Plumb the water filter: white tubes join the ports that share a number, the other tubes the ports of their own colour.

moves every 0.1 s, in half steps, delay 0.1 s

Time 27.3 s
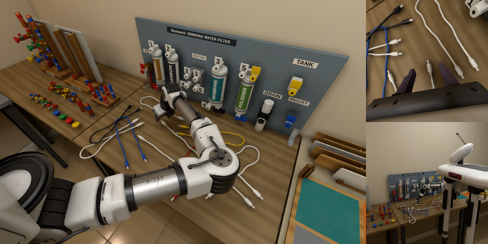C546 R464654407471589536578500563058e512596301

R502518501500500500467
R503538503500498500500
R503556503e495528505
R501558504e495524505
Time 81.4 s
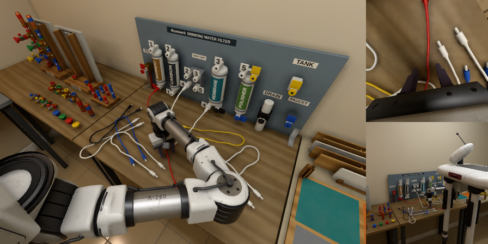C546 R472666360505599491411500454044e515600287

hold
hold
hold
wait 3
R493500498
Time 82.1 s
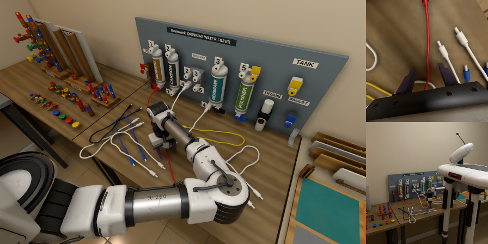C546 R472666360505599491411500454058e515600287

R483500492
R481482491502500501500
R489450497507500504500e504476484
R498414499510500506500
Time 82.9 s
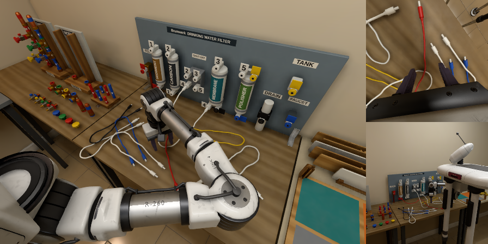C546 R470646355502600496410500457058e516593281

R539522387473522491500e500474432
R540518391463520487500e497436457
R537512401455514486500e495418497
R531512423455506486500e495420528
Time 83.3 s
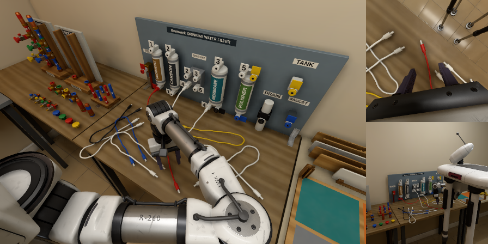C546 R478650334508597475404500471058e515586268

R522518450466500491500e496444532
R511520474482496495500
R506512490
R501504498498498499500
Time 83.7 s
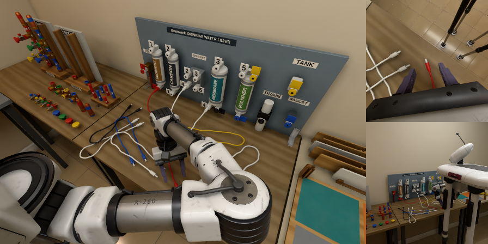C546 R482653324513589456404500471058e515575273

R501500502
hold
hold
hold
R499520498500492500467
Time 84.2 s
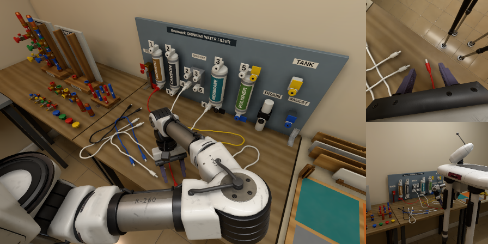C546 R482653325514589456405500470058e515575274

R501540498500486500500
R499556498500486500500
R500556500500492500500
R500552500500496500500
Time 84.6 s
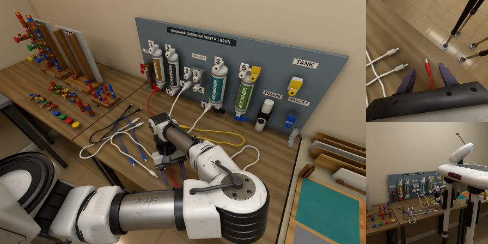C546 R482660324517589457407500464058e515579275

R500540500
R500524500
hold
hold
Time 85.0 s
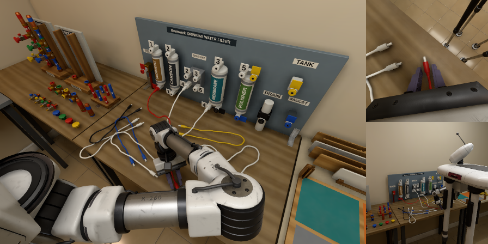C546 R482668324518589457407500462025e516584277

hold
hold
R500500500500500500475
hold
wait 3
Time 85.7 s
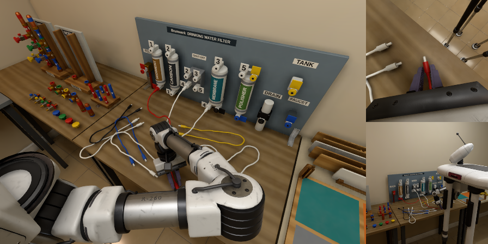C546 R482668324518589457407500462013e516584277

hold
R500486500504506501500
R498460501509516504500e498476463
R493440506518534505500e494470448
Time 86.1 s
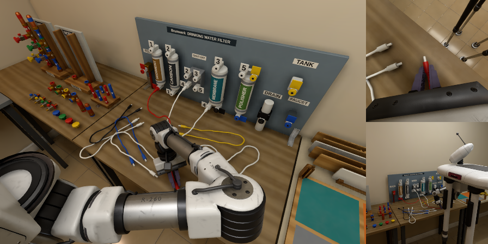C546 R482667324516589458406500465012e516584276

R485436514524554506500
R475442523524570504500
R467448532519576501500e497494466
R459452538512576499500e499490496
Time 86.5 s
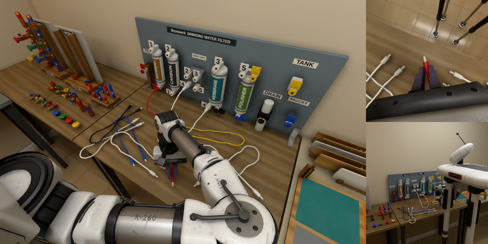C546 R479654328499595470400500503012e514580265

R454456544508576498500e499486519
R449460549502576499500e502486531
R444460553499578502500e502482537
R441462556497578503500e502484539
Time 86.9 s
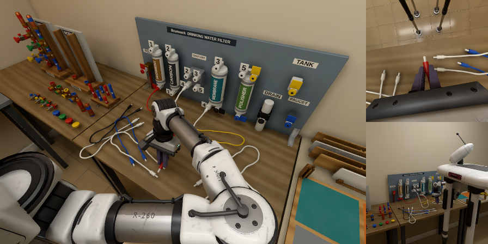C546 R469645337486596478415500553012e514577267

R437464557495576505500e501484541
R437466559494576508500e499486542
R438464561494576510500e498482536
R438466561496576509500e497480528
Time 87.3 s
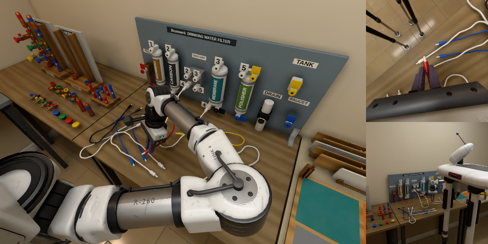C546 R457638348472595485454500589012e514573275

R438466563499576511500e494474524
R438468563501576510500e492470523
R440468562501576510500e489462522
R442468562502578508500e486450523
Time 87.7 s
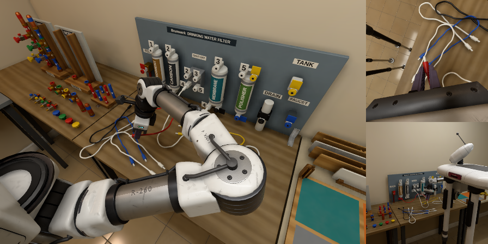C546 R444631361462592502504500600012e513568281

R447468562502578508500e483454530
R447468562504576505500e490478538
R449468564503576503500e494500552
R448466568503576503500e489508574
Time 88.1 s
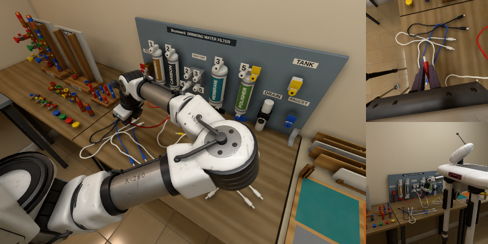C546 R433625373464590523554500584012e510560288

R449466577503576503500e476494592
R451470592502568501500e464494612
R460480611502558499500e453494621
R473494626502552499500e449518624
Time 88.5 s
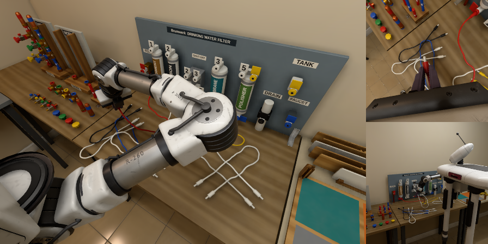C546 R423618389478590538587500549012e506560305

R488510630502552499500
R500524629500552500500
R509528628502554499500
R510530628502554499500e427510589
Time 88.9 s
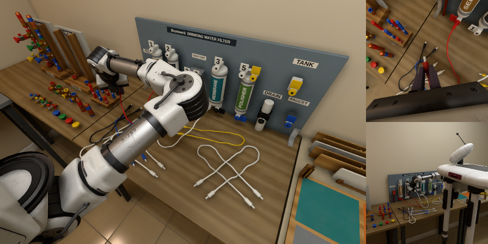C546 R420620415493590544599500516012e495562328

R510532628502554499500e418512587
R510530628500552500500e410522587
R508530626500552500500e403530583
R509530624501552498500e391536580
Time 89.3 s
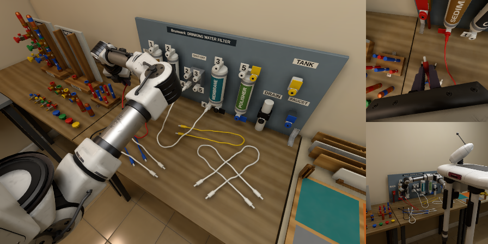C546 R421626441509590543598501479012e479566346

R511530622501552498500e379540573
R514524604502544499500e386540561
R517516578502528499500
R519506547502514499500
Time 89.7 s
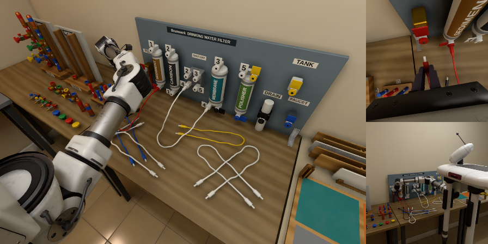C546 R422631463522590538586500449012e456573361

R514502521500506500500
hold
R502502499
hold
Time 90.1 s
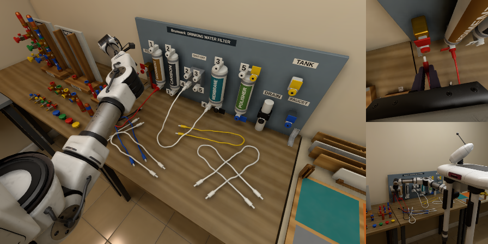C546 R424632467524589538584500446012e449576363

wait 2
R509504502
R516506504498498501500
R516504506
R511500509
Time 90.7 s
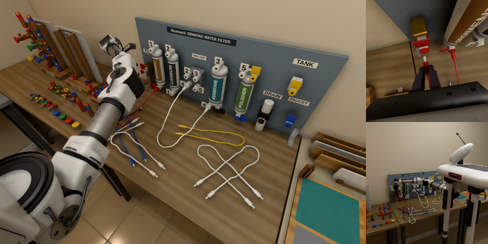C546 R426633468524590537584500446012e449577363

R507500510
R505500511
R507500509
R507500510
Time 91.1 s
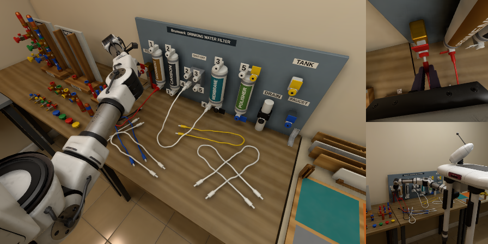C546 R427633469523590537584500446012e448578364

R507502509
hold
hold
R510502514
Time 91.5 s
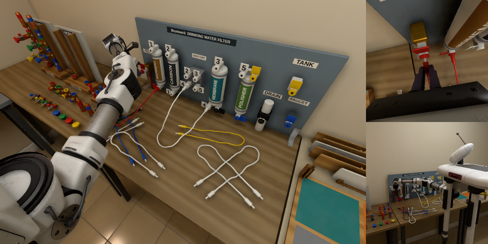C546 R428632470523590537584500446012e447578364

R514502521
R518502528
R522502535
R522502533
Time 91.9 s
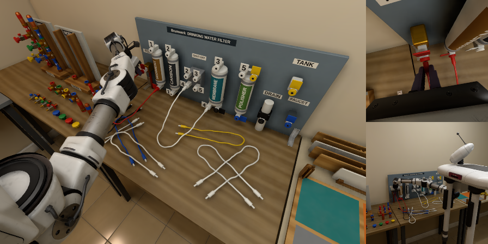C546 R429632472523591535584500446012e443580365

hold
R514502519
R507502509
R503502503
